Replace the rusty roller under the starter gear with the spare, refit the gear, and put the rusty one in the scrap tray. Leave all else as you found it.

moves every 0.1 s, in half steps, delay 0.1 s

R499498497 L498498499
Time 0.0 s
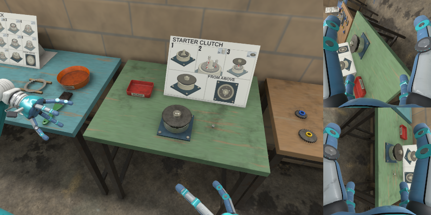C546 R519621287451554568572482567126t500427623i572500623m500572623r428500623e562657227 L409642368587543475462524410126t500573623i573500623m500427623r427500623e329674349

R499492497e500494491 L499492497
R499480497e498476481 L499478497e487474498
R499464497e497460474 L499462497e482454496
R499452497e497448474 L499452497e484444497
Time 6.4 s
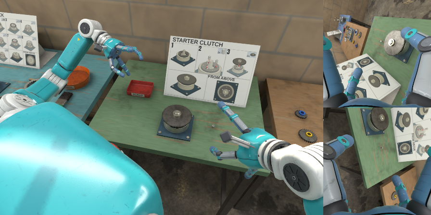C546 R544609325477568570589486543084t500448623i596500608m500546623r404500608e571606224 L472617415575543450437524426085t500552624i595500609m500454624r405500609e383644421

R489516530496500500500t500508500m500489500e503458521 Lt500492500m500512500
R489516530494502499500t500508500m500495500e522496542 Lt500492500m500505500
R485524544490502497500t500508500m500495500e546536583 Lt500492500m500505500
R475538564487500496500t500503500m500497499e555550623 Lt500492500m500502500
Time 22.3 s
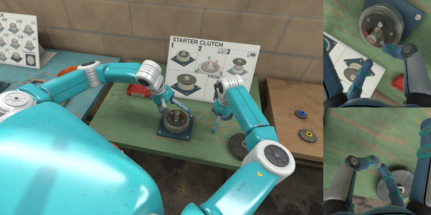C546 R565668394511597521585502447007t500490623i580500620m500511623r420500620e566618311 L509654397533592520452535419025t500520623i596500609m500481623r404500609e430629418

R525452481528500485500 L522508506486474511500e529474490
R516464486520500490500i503500498 L522508509488472512500
R512476490512500495500 L523506507488472512500
R505488494506500496500 L523506507485472513500
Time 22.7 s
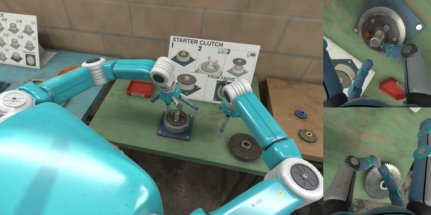C546 R571658391521589540585504447007t500490623i580500620m500511623r421500621e574616299 L514657399521597516468522408025t500520623i596500609m500481623r404500609e437624415

R501494498i500500499r501500500 L522508509485472513500e533486478
L523508507486472511500e532476480
Ri497500501r501500500 L523508507488472512500
Ri495500503r502500501 L521514508488474512500
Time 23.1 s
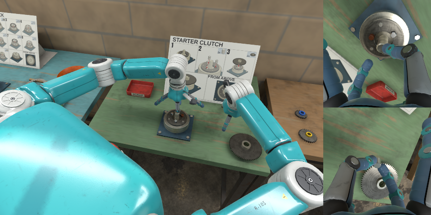C546 R572657390522588542585504447007t500490623i581500619m500511623r423500621e575615297 L519659401508599508488509401025t500520623i596500609m500481623r404500609e444621410

L519520507488478510500
L512522503493486505500
L504520500497494501500
L500512500500498500500
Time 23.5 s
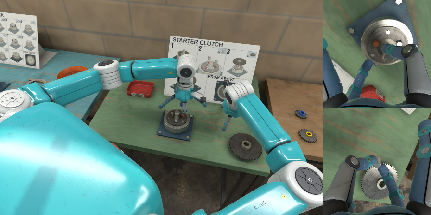C546 R572657390522588542585504447007t500490623i577500622m500511623r424500622e575616297 L523664402500600500504500400025t500520623i596500609m500481623r404500609e450621404

L498502499
hold
hold
L498506499
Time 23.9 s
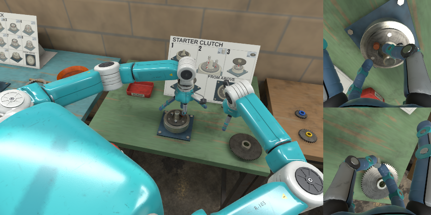C546 R572657390522588542585504447007t500490623i577500622m500511623r425500622e575615297 L523666402500600500504500400025t500520623i596500609m500481623r404500609e450621404

L500516500
L501522498
L501522498
L498520499
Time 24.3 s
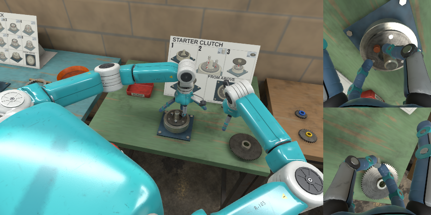C546 R572657390522588542585504447007t500490623i577500622m500511623r425500622e575615297 L523669403500600500504500400025t500520623i596500609m500481623r404500609e450623404

L498514499
L498506499
hold
hold
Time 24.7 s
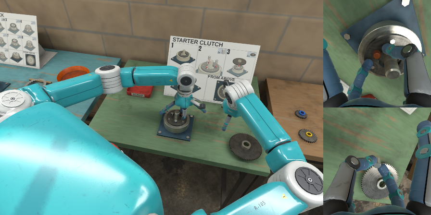C546 R572657390522588542585504447007t500490623i577500622m500511623r425500622e575616297 L523673403500600500504500400025t500520623i596500609m500481623r404500609e450625404

L501496498t500496500m500504500
L501494498t500495500m500505500
L499496497t500495500m500505500
L498498499t500495500m500506500
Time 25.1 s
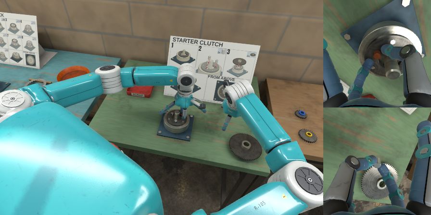C546 R572657390522588542585504447007t500490623i577500622m500511623r425500622e575616297 L523673402500600500504500400020t500517623i596500609m500483623r404500609e450625404

L498500499t500495500m500506500
L498500499t500495500m500506500
L499500497t500495500m500506500
Lt500497498m500505497
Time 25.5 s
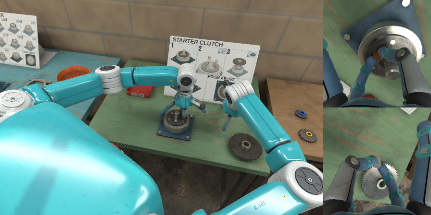C546 R572657390522588542585504447007t500490623i577500622m500511623r425500622e575616297 L523673403500600500504500400009t500511624i596500609m500488624r404500609e450625404

Lt500494496i497500503m500510494r503500503
Lt500492494i495500504m500513491r505500504
Lt500492495i495500504m500512493r505500504
Lt500491496i495500504m500512494r505500504
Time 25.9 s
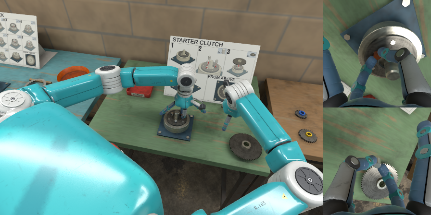C546 R572657390522588542585504447007t500490623i577500622m500511623r425500622e575616297 L523673402500600500504500400007t500511623i594500611m500490623r406500611e450625404

Li495500504r505500504
Li494500504r506500504
L498496499
L498490499i494500504r506500504
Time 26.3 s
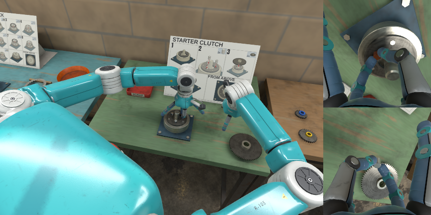C546 R572657390522588542585504447007t500490623i577500622m500511623r425500622e575616297 L523673402500600500504500400007t500510623i586500616m500490623r414500616e450625404

L500478500i494500503m500513493r506500503
L500464500
R497496496500498500500 L498452499i496500502r504500502
R494496499498494499500 L495438502501498498500i495500502r505500502
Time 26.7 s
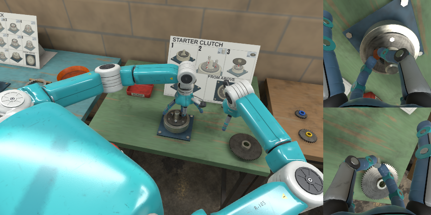C546 R572657390522588542585504447007t500490623i577500622m500511623r425500622e575615297 L523668403500600500504500400007t500510623i580500620m500489623r420500620e451621404

R490498502496490498500 L488430510502494496500
R485496504495480496500 L471448528504486491500
R478496505494472495500 L457470546507478486500
R472496506494468495500 L451482554507474481500e431520551
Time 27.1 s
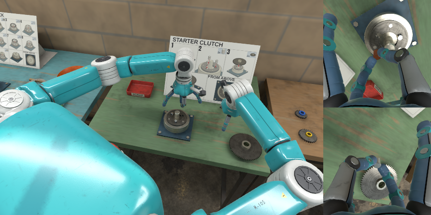C546 R570657391520589542589501455007t500490623i577500622m500511623r425500622e574615298 L520657406504600502510502401007t500510623i576500621m500489623r424500621e447617409

R472496506494466495500 L451486554507472481500e429522545
R471496504491464496500 L449488553509472482500e427520540
R471496504491466496500 L449488553509474482500
R472494506492466494500 L451488554509474482500
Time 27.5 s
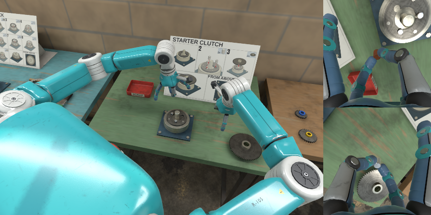C546 R564657392512591540598496480007t500490623i577500622m500511623r425500622e573615300 L510654418517598510531505405007t500510623i576500621m500489623r424500621e431621419

R472496506492466494500 L451488554509472482500
R472496506494466495500 L452488552509472482500
R473496505494466495500 L452488552509474482500
R473494505492464494500 L451488554509474482500
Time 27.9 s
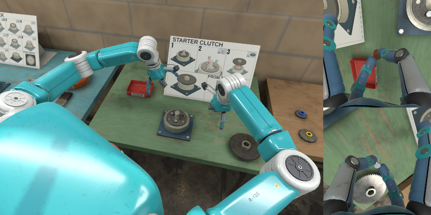C546 R557656394506593537599490509007t500490623i577500622m500511623r425500622e571614304 L498652432528593523553505415007t500510623i576500621m500489623r424500621e412624425

R472496506492464494500 L451490554509474482500
R472496506491466496500 L455490551509474482500
R472496506491466496500 L457490546508476484500
R472496506492466494500e484486523 L468490533506482487500
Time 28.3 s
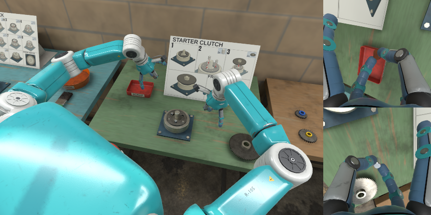C546 R551656395501595532594488533007t500490623i576500622m500511623r425500622e569613308 L490650443535588534567502426007t500510623i576500621m500489623r424500621e402625427

R471496506492466494500 L480492519504490493500
R473494505494466495500 L489494508502496496500
R472496506494466495500
R472496506492466494500
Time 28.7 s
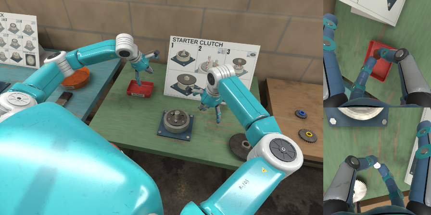C546 R545656397497596526581487557007t500490623i577500622m500511623r425500622e565611313 L485649449537584540574499432007t500510623i576500621m500489623r424500621e396626427

R471496506492466494500
R472494506492466494500
R472496506492466494500
R471496506491466496500
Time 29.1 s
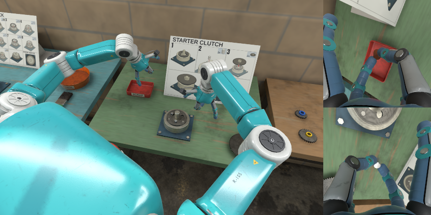C546 R539656398495598519562488577007t500490623i577500622m500511623r425500622e560610319 L485649449537584540574499432007t500510623i576500621m500489623r424500621e395626427

R472494506492466494500
R472496506494464495500
R471496506494464495500
R471496506492466494500
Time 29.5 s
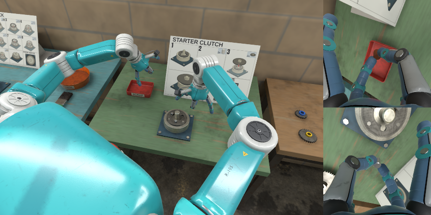C546 R533655400495599512539491592007t500490623i577500622m500511623r425500622e555609324 L485649449537584540574499432007t500510623i576500621m500489623r424500621e396626427

R472496506492466494500
R471498508492466494500
R472502506492468494500
R475520506494472495500
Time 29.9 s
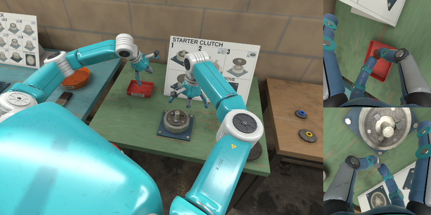C546 R526656402498600503510497599007t500490623i577500622m500511623r425500622e545607331 L485649449537584540574500432007t500510623i576500621m500489623r424500621e396626427

R480538504495476496500
R488548501496486498500
R496548500e495520502
R498538499
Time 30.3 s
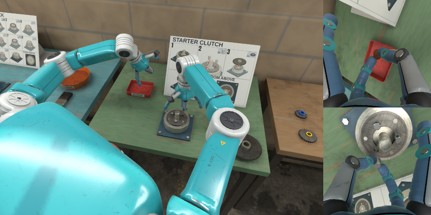C546 R523663403500600500496500600007t500490623i577500622m500511623r425500622e542611333 L485649449537584540574499432007t500510623i576500621m500489623r424500621e396626427

R499522497
R499510497 L498496499
hold
hold
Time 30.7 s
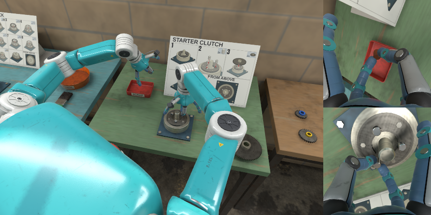C546 R523670403500600500495500600007t500490623i576500622m500511623r425500622e542614333 L485649449537584540573499432007t500510623i576500621m500489623r424500621e396626427

hold
R499498497
R499502497
R501504498
R501506498
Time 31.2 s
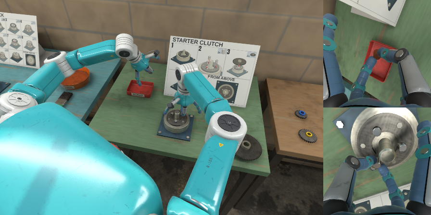C546 R523670402500600500496500600007t500490623i577500622m500511623r425500622e542614333 L485649449537584540574499432007t500510623i576500621m500489623r424500621e396626427

R498506499
R498506499
R498506499
R499504497
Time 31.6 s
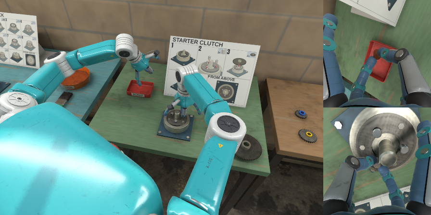C546 R523672403500600500496500600007t500490623i577500622m500511623r425500622e542615333 L485649449537584540574499432007t500510623i576500621m500489623r424500621e396626427

R499502497
hold
hold
Rt500504498m500493497
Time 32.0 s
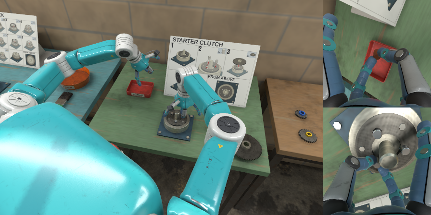C546 R523673402500600500496500600007t500490623i577500622m500511623r425500622e542616333 L485649449537584540574499432007t500510623i576500621m500489623r424500621e396626427

Rt500501500m500500501
Rt500499500m500502500
Rt500498500m500503500
Rt500497499m500504499
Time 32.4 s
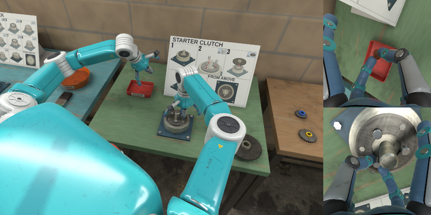C546 R523673402500600500496500600009t500489624i576500622m500511624r425500622e542616333 L485649449537584540573500432007t500510623i576500621m500489623r424500621e396626427

Rt500492500i506500497m500509500r494500497
Rt500491500i511500494m500509500r488500494
Rt500491500i514500491r487500492
Rt500494500i511500492r490500493
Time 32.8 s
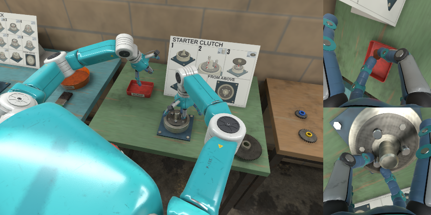C546 R523673402500600500496500600022t500482623i582500619m500518623r419500620e542616333 L485649449537584540573499432007t500510623i576500621m500489623r424500621e396626427

Rr495500496
Rt500503499i507500494m500497499r491500493
Rt500508498i505500496m500491497r493500494
Rt500510497i501500499m500488495r498500498
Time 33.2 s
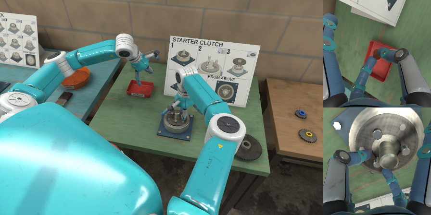C546 R523673402500600500496500600029t500478623i590500614m500520623r411500615e542616333 L485649449537584540573499432007t500510623i576500621m500489623r424500621e396626427

Ri497500502m500491496r503500502
Rt500496502i503500497m500506503r498500498
R498490499t500486503i505500496m500517504r494500496
R498480499t500482503m500521504
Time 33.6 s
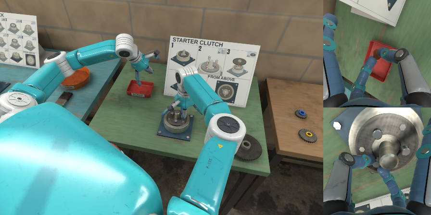C546 R523673402500600500496500600012t500486621i588500616m500511619r413500616e542616333 L485649449537584540573499432007t500510623i576500621m500489623r424500621e396626427

R501460498
R501438498t500493500i503500497r495500496
R508436493504506500500i503500497m500504500
R523454485513518502500i503500497
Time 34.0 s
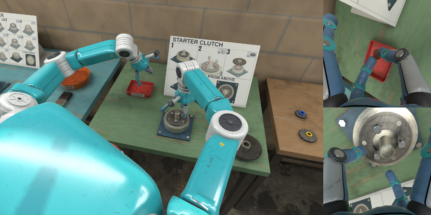C546 R524665402500600500496500600050t500468624i593500611m500531623r406500611e542612333 L485649449537584540573499432007t500510623i576500621m500489623r424500621e396626427

R536474477517528502500i502500498
R542488474518532500500
R539496475518530500500
R536500476520530501500i505500496e551504451
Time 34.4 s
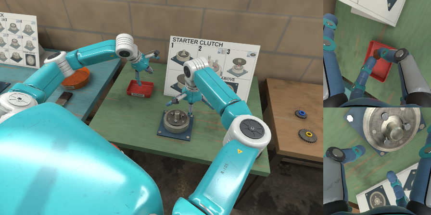C546 R531659399501599511514489598052t500467623i592500612m500533623r404500609e554610324 L485649449537584540573499432007t500510623i576500621m500489623r424500621e396626427

R539500475519532503500e547500450 Le501508498
R539500475517530502500
R539502475517530502500
R540496477517532502500
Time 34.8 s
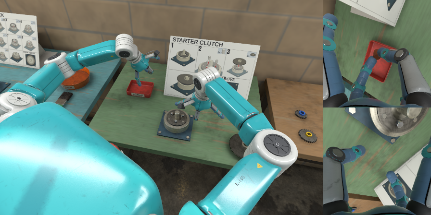C546 R541660393505596526539474588052t500467623i595500609m500533623r404500609e567611311 L485649449537584539573499432007t500510623i576500621m500489623r424500621e396627427

R540500473514532503500
R542500474514532503500
R544502475513534504500
R544502475510534507500
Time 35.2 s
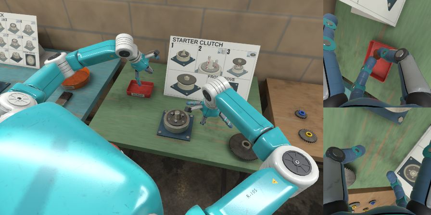C546 R550660388511593535560466572052t500467623i596500609m500533623r404500609e573613301 L485649449537584540573499432007t500510623i576500621m500489623r424500621e396627427

R544502475509534509500
R544504475506534510500
R544504475505534512500
R544504475503532513500
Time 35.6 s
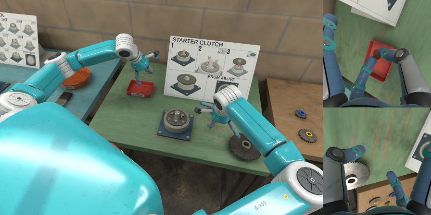C546 R560661383514592538579467552052t500467623i596500609m500533623r404500609e577615293 L485649449537584540573499432007t500510623i576500621m500489623r424500621e396627427

R544504475500532513500
R545504476499532515500e510500471
R545504476499532515500e509498473
R544506475498532517500
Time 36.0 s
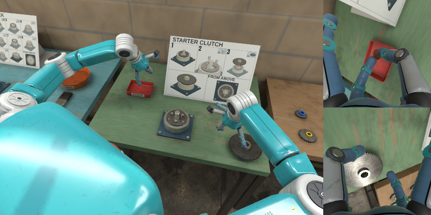C546 R569662378513593535591475533052t500467623i596500609m500533623r404500609e578615289 L485649449537584540573499432007t500510623i576500621m500489623r424500621e396627427

R543504476497530519500
R543504476497530519500
R543506476498530517500
R540506477498530517500
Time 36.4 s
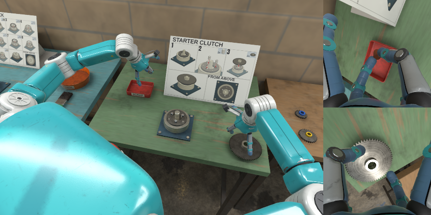C546 R579664373508595531599489510052t500467623i596500609m500533623r404500609e580616284 L485649449537584540573499432007t500510623i576500621m500489623r424500621e396627427

R534502481497524514500
R525500485497516510500
R513500491500510504500
R504498495
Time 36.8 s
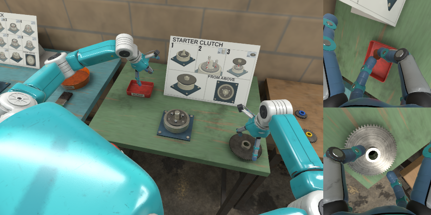C546 R587666369503596529600500491052t500467623i596500609m500533623r404500609e580618281 L485649449537584540573499432007t500510623i576500621m500489623r424500621e396627427

hold
hold
hold
R498508499
R498520499
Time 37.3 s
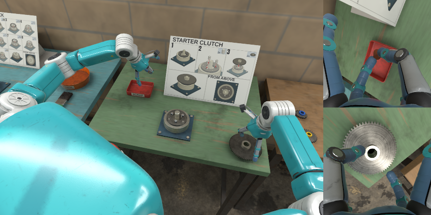C546 R587666369503596529600500490052t500467623i596500609m500533623r404500609e580618281 L485649449537584540573499432007t500510623i576500621m500489623r424500621e396627427

R500536500
R500546500
R500546500
R498540499
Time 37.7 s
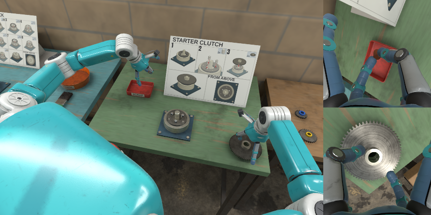C546 R587674369503596529600500491052t500467623i596500609m500533623r404500609e580622281 L485649449537584540574499432007t500510623i576500621m500489623r424500621e396627427

R498528499
R499518497
hold
hold
